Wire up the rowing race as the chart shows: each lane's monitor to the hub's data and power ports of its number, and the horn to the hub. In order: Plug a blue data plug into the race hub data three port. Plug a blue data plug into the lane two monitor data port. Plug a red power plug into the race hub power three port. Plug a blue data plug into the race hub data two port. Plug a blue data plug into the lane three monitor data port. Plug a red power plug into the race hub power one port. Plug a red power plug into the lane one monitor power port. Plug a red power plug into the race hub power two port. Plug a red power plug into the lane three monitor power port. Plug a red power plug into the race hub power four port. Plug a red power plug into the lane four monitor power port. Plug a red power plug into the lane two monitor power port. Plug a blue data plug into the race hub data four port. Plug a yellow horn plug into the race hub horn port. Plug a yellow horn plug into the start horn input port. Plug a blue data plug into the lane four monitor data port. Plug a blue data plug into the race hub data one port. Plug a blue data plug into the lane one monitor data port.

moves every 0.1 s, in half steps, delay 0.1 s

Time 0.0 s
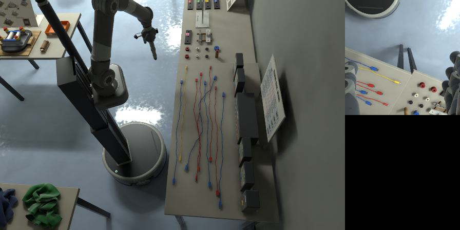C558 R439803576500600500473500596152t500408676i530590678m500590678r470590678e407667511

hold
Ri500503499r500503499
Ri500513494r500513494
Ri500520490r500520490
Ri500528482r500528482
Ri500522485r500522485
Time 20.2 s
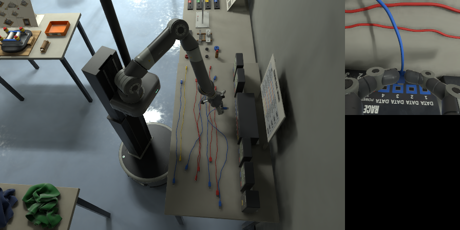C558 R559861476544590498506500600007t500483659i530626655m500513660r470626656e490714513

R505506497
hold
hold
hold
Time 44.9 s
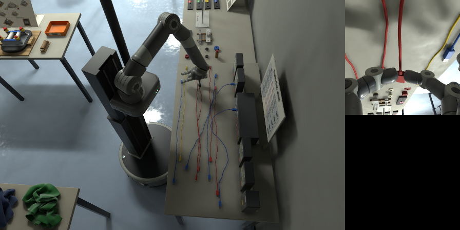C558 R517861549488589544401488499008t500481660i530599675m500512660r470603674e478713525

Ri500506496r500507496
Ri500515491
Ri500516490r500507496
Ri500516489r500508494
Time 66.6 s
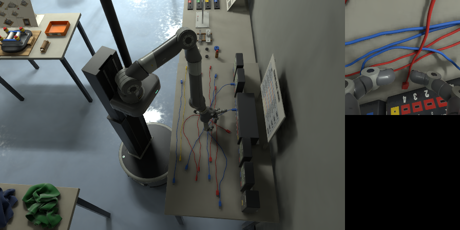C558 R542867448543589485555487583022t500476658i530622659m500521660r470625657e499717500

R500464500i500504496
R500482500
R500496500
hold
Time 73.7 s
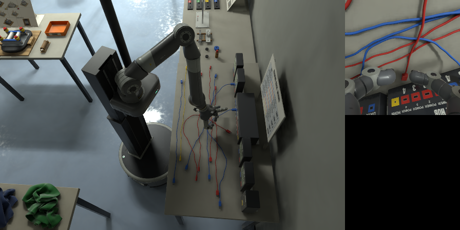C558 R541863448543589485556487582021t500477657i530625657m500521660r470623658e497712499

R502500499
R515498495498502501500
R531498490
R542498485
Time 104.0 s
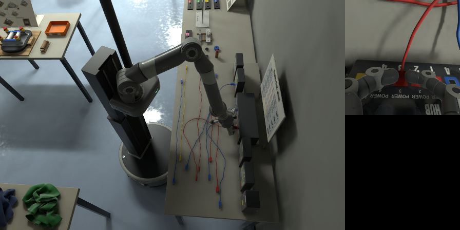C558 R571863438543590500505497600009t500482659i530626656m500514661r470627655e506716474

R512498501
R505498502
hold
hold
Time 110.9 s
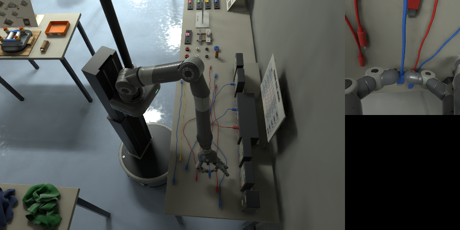C558 R525861363511589456599487499007t500482658i530600675m500513660r470600674e504714440

hold
R500500500
Rr500505497
Rr500517491
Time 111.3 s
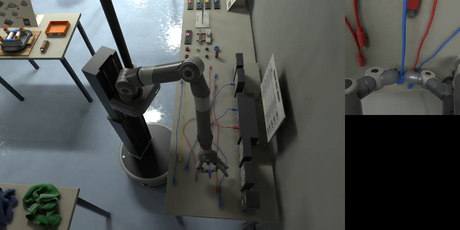C558 R526861363511589456599487500007t500482658i530601675m500513660r470596676e505714440

Rr500517490
Rr500516490
Rr500515489
Rr500515488
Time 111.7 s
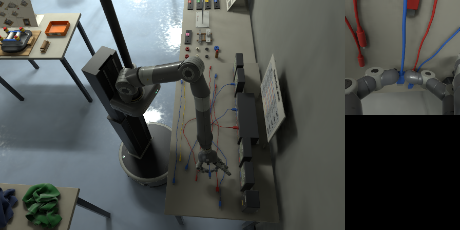C558 R526861363511589456599487500007t500482658i530601675m500513660r470616664e505714440

hold
hold
hold
hold
R519492517500494500500
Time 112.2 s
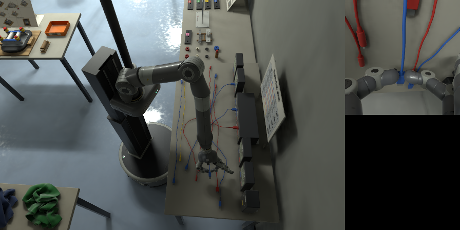C558 R526861363511589456599487500007t500482658i530601675m500513660r470626655e505714440

R537484542500488500500
R543478568501482502500
R537480584501478502500
R524488575498480501500
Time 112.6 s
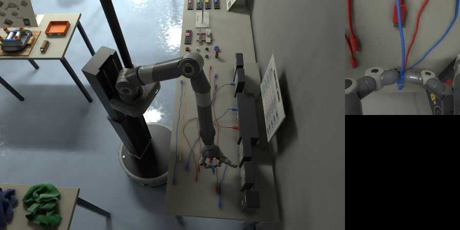C558 R533858372515589457599488508007t500482658i530601675m500513660r470626655e504710446

R511494561498484501500
R505496553501486502500
R506496550501484502500
R507496552500484500500e497498546
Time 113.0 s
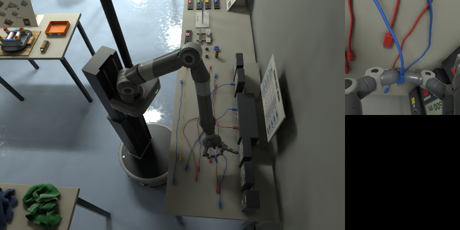C558 R536856388520589460597489523007t500482658i530601675m500513660r470626655e504708461

R508498554500484500500e498498547
R508498554501484502500e496498544
R506498550501484502500e495498540
R508498549500484500500e493498537
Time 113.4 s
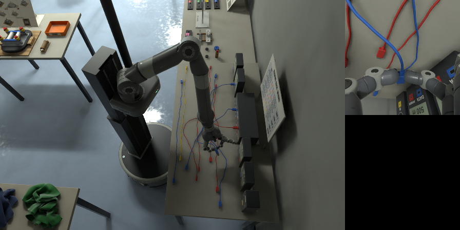C558 R538855400524590463593490535007t500482658i530601675m500513660r470626655e503707471

R511498552500484500500
R511500552500482500500
R512500554500480500500
R518500571499474503500
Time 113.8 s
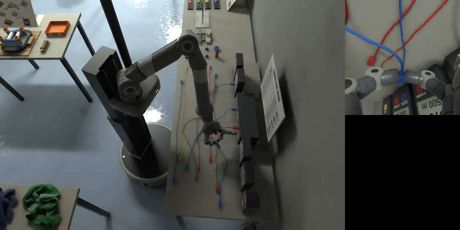C558 R541855410529589466588489546007t500482658i530601675m500513660r470626655e502707478

R525500590499468503500
R528500597500464500500
R530500596500464500500
R526500592499464503500
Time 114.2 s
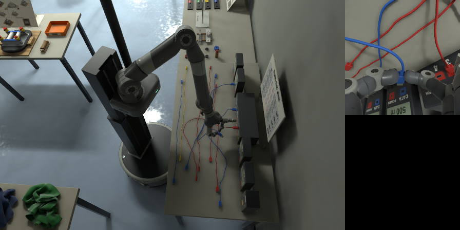C558 R546855429535590473575491566007t500482658i530601675m500513660r470626655e498706489

R523502591499464503500
R516502590500464500500e480504547
R510502588500464500500
R510500586500464500500
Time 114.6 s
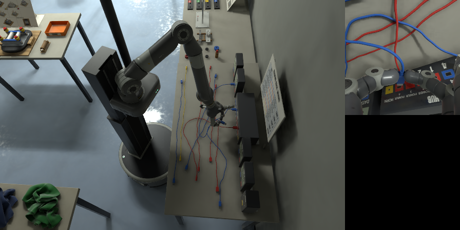C558 R552855452541590484551492586007t500482658i530601675m500513660r470626655e493706501

R511502585500464500500
R511502583498464501500
R510504582498464501500
R516514576500466500500
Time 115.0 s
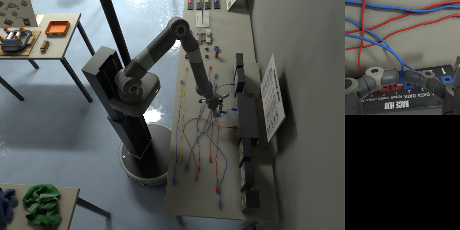C558 R554856469543590493528494596007t500482658i530601675m500513660r470626655e490706506

R523524562500472500500
R529528542500482500500e511532510
R526528523502490499500
R516518510502494499500
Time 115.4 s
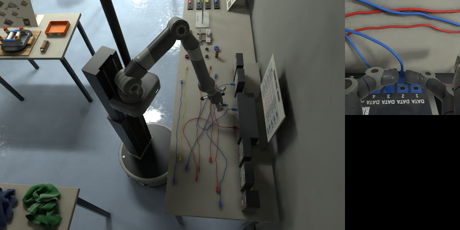C558 R560861484543590502507495600007t500482658i530601675m500513660r470626655e491713509

hold
hold
hold
R518498496500502500500
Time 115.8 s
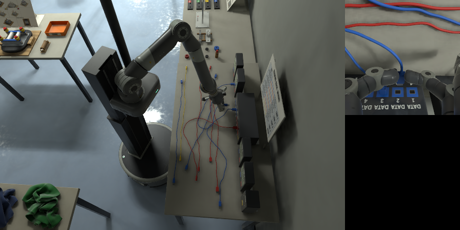C558 R561863485543590503505494600007t500482658i530601675m500513660r470626655e492714509

R535498495
R539500493
R535500495
R530498497
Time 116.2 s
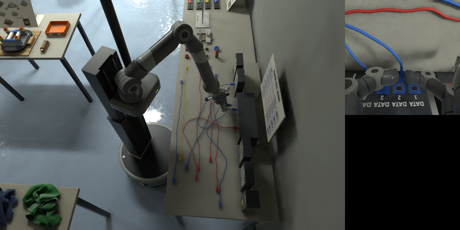C558 R567863484543590503506494600007t500482658i530601675m500513660r470626655e495714505

R523498498
R517500499
R513500499
R513500499
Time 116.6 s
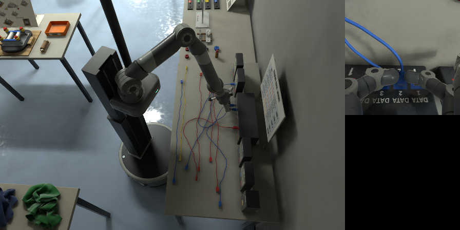C558 R572863483543590503506494600007t500482658i530601675m500513660r470626655e498714500

R513500499
hold
R506500499
hold
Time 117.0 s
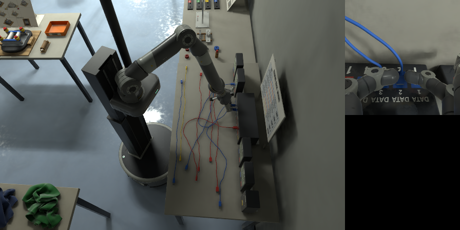C558 R574863483543590503506494600007t500482658i530601675m500513660r470626655e499714498

hold
R508500498
R513500499
R517500499
R519500498
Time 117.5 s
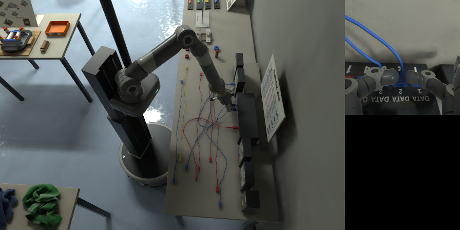C558 R575863483543590503506494600008t500482657i530601675m500513660r470626655e499714496

R521498497
R523498498i500507496
R523500498500500500500
Ri500507496
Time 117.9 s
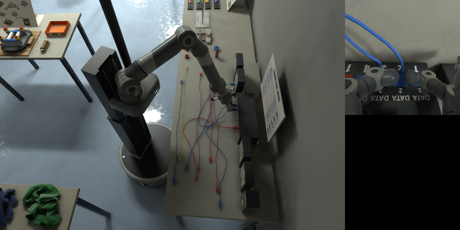C558 R575863483543590502506495600008t500482657i530604673m500514660r470626655e500714495

Ri500506496
Ri500506496
R502502499500500500500i500508494
Ri500508494
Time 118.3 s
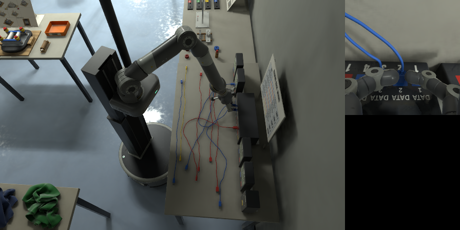C558 R575863483543590502507495600008t500482657i530611669m500513660r470626655e500714495

Ri500506495
Ri500506495
Ri500506495
Rt500505498i500504497m500492496
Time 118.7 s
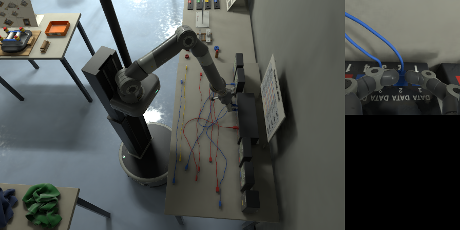C558 R575863483543590502507495600008t500482657i530614666m500513660r470626655e500714496

R499502498t500501499i500501499m500498499
R491504500502498499500t500499500i500499501m500501500
R486510502503494496500t500497500m500503500
R488508503503494492500
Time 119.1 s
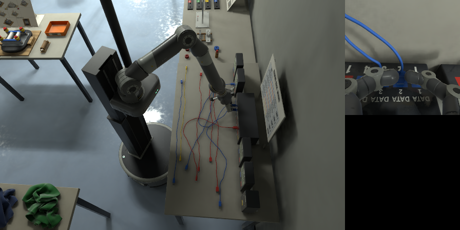C558 R574863483543590503506494600008t500482657i530616665m500513660r470626655e499714497

R495510503503496492500e488528545
R500512500
hold
Rt500498501
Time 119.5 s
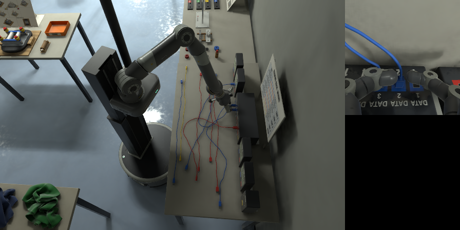C558 R573865484547588505503493600013t500480656i530615666m500516660r470626655e497719505

R502506499
hold
R500506500t500504502i500510491m500495500r500498502
R499508498
R497510499
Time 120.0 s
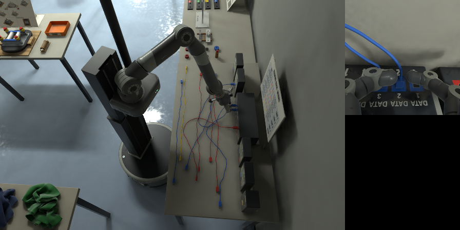C558 R573865483547588504503493600010t500481656i530618662m500514660r470626656e497719505

Rt500504501m500495500
R501508502t500503501m500495500
R505506502t500503501m500495500
R510504502t500504501m500495500
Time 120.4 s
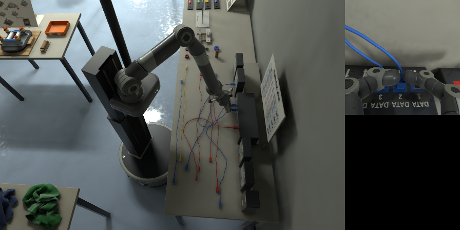C558 R573865483547588504503494600001t500485657i530625657m500510660r470625657e497719505

R516504501t500501500m500498499
R521506501t500507496i500496504m500487492r500498502
R525506501t500514492i500494505m500477484r500494505
R528504502t500517490i500493506m500472480r500491508
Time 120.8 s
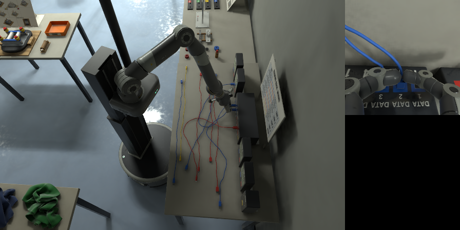C558 R573865483547588504504494600000t500486656i530623658m500508659r470624658e497719504

R530504503i500492506r500491507
R535504503i500492506m500474482r500492506
Ri500492506r500492506
R529506504i500492505r500492505
